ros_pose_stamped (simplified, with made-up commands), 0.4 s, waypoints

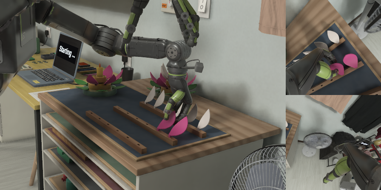R 422 -380 386, 0 -1 -100, 100 0 0, 96, tips 15 -12 123, 21 106 124, 4 106 125, -13 107 122, -28 104 102. L 531 66 56, -50 -29 -82, -71 -40 58, 20, tips 15 -29 124, 24 -65 125, 6 -64 125, -10 -40 66, -22 -39 59. Base. Camera 334 -1086 493, 9 95 -29, 100 -8 4
right_pose: {position: {x: 0.4219, y: -0.3802, z: 0.3861}, orientation: {x: 0.707, y: 0.707, z: -0.001, w: 0.003}}
right_gripper: {position: 0.0960}
right_thumb: {thumb_x: 0.0149, thumb_y: -0.0120, thumb_z: 0.1231}
right_index: {index_x: 0.0211, index_y: 0.1056, index_z: 0.1242}
right_middle: {middle_x: 0.0039, middle_y: 0.1063, middle_z: 0.1253}
right_ring: {ring_x: -0.0125, ring_y: 0.1067, ring_z: 0.1216}
right_little: {little_x: -0.0282, little_y: 0.1044, little_z: 0.1022}
left_pose: {position: {x: 0.5309, y: 0.0655, z: 0.0562}, orientation: {x: 0.825, y: -0.479, z: -0.150, w: 0.262}}
left_gripper: {position: 0.0200}
left_thumb: {thumb_x: 0.0149, thumb_y: -0.0294, thumb_z: 0.1242}
left_index: {index_x: 0.0242, index_y: -0.0646, index_z: 0.1251}
left_middle: {middle_x: 0.0062, middle_y: -0.0642, middle_z: 0.1255}
left_ring: {ring_x: -0.0099, ring_y: -0.0404, ring_z: 0.0662}
left_little: {little_x: -0.0218, little_y: -0.0389, little_z: 0.0591}
base: {forward: 0.0000, left: 0.0000, turn_left: 0.000}

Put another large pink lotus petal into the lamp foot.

right_pose: {position: {x: 0.4219, y: -0.3803, z: 0.3861}, orientation: {x: 0.707, y: 0.707, z: -0.002, w: 0.004}}
left_pose: {position: {x: 0.5312, y: 0.0652, z: 0.0560}, orientation: {x: 0.823, y: -0.478, z: -0.151, w: 0.266}}
left_gripper: {position: 0.0051}
left_thumb: {thumb_x: 0.0150, thumb_y: -0.0365, thumb_z: 0.1242}
left_index: {index_x: 0.0235, index_y: -0.0574, index_z: 0.1252}
left_middle: {middle_x: 0.0062, middle_y: -0.0540, middle_z: 0.1256}
left_ring: {ring_x: -0.0099, ring_y: -0.0405, ring_z: 0.0663}
left_little: {little_x: -0.0213, little_y: -0.0392, little_z: 0.0587}
base: {forward: -0.0001, left: 0.0000, turn_left: 0.000}
